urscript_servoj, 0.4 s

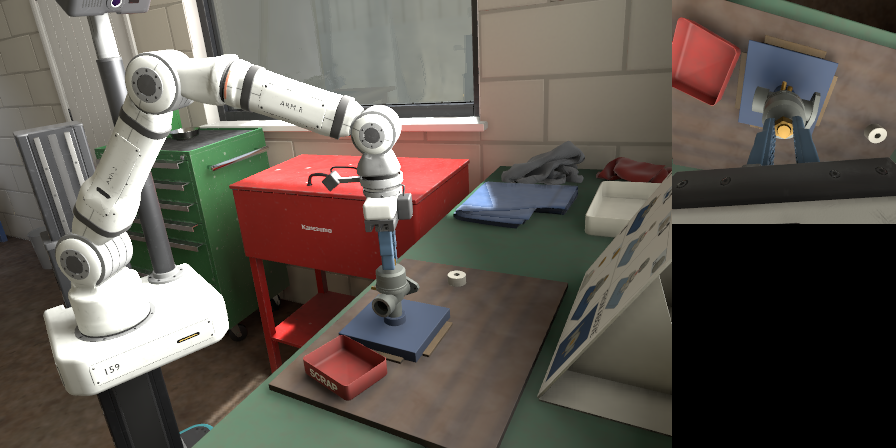R joints -41 33 80 0 67 0, 516 401 974, 1 0 -100, -67 75 0, 18. Torso joints 420. Base. Camera 1150 -85 1348, -80 49 -35, 56 82 -12
servoj([-0.7225, 0.5737, 1.3945, -0.0042, 1.1635, -0.0037])
rq_move(213)
set_torso([0.420])
set_base([0.000, 0.000, 0.0000])

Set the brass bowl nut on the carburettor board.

servoj([-0.7247, 0.5749, 1.3929, -0.0081, 1.1693, -0.9660])
rq_move(254)
